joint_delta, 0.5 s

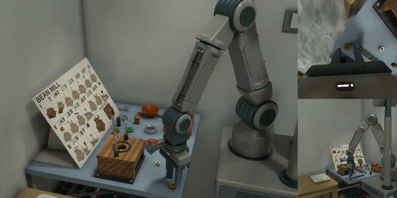R joints -37 17 8 135 -6 28 6, 305 245 40, 0 0 -100, 71 -71 0, 39. Torso joints 432. Camera 169 1090 767, 23 -86 -46, -97 -26 1

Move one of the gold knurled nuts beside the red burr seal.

R495513498496496491504500
